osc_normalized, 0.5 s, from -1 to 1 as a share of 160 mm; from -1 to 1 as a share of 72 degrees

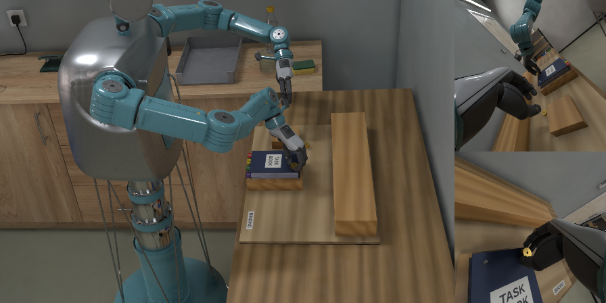R 509 -39 934, 1 0 -100, 70 -71 0, 21, tips 15 28 124, 24 64 125, 6 63 125. L 475 235 1002, 7 -33 -94, -19 92 -34, 21, tips 15 -29 124, 24 -65 126, 6 -65 125. Base. Camera 599 -1634 2138, -15 80 -58, 99 11 -10

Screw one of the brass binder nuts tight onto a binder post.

[-0.003, 0.000, -0.002, -0.002, 0.002, 0.821, 0.62, 0.002, 0.028, 0.002, 0.000, -0.026, 0.000, 0.000, -0.019, 0.000, 0.000, 0.000, 0.000, 0.000, 0.000, 0.000, 0.56, 0.000, 0.000, 0.000, 0.000, 0.000, 0.000, 0.000, 0.000, 0.000, 0.000, 0.000, 0.000]
